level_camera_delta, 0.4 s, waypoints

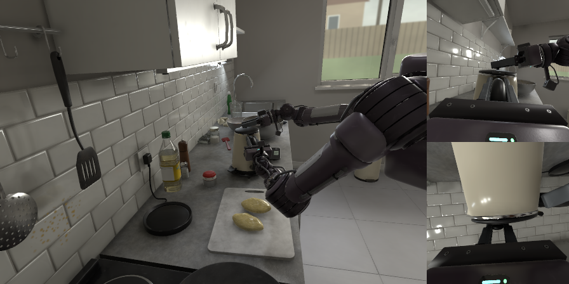R 128 332 1169, -96 25 10, -10 0 -99, 23. L 149 377 1080, -14 -32 94, 99 0 15, 24. Camera 1483, -2 33 94, 100 7 0

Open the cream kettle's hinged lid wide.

R502497499506501501477 L500502499502500501476
